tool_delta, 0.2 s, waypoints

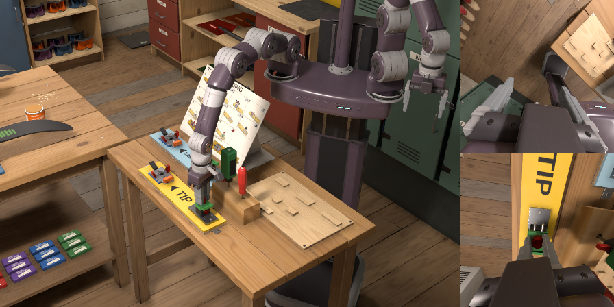R -91 1267 1656, 0 100 0, 59 0 81, 23. L 599 918 1651, 1 100 0, -92 0 39, 94. Base. Camera 1346, 0 55 84, 100 0 0

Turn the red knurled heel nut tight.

R500500500500500553491 L500500500500500500500 B500500500
